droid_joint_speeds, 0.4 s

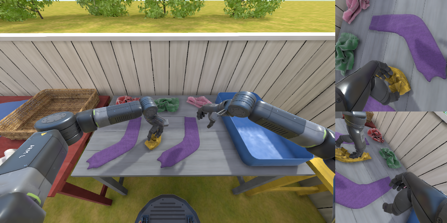R joints 65 58 -66 116 62 -63 28, 469 -194 932, 0 0 -100, 87 50 0, 50, tips 15 14 125, 21 80 125, 4 79 125, -13 80 122, -27 82 109. L joints 75 26 -88 91 72 -79 23, 439 79 830, -37 35 -86, -64 58 51, 51, tips 15 -13 124, 21 -80 125, 4 -79 125, -12 -80 122, -28 -81 109. Torso joints 294. Base. Head 0 43. Camera 95 -2 1387, 70 0 -71, 0 -100 0

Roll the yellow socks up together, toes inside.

[0.00, 0.00, 0.00, 0.00, 0.00, 0.00, 0.00, 0.47, 0.000, 0.000, 0.000, 0.000, 0.000, 0.000, 0.000, 0.000, 0.000, 0.000, 0.000, 0.000, 0.000, 0.000, 0.000, -0.09, 0.38, 0.11, 0.54, -0.33, 0.37, 0.19, 0.48, 0.000, -0.002, 0.001, 0.000, 0.000, 0.000, 0.000, 0.000, 0.000, 0.000, 0.000, 0.000, 0.000, 0.000, 0.000, 0.000, 0.000, 0.000, 0.000, 0.00, 0.00]
